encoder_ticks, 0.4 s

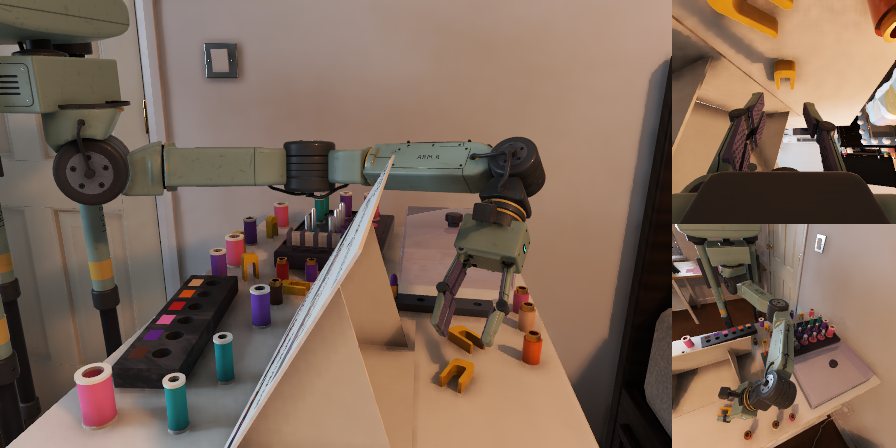R joints -27 87 82 53 -128 -92 -95, 830 -152 71, -29 -64 -71, 91 -40 -1, 50. Torso joints 592. Base. Camera 775 -753 377, -17 94 -28, 98 18 -1
1742,3041,2977,2657,597,998,962,50,592,0,0,2048

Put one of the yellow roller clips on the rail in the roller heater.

1744,3039,2975,2654,598,1000,964,50,592,0,0,2048
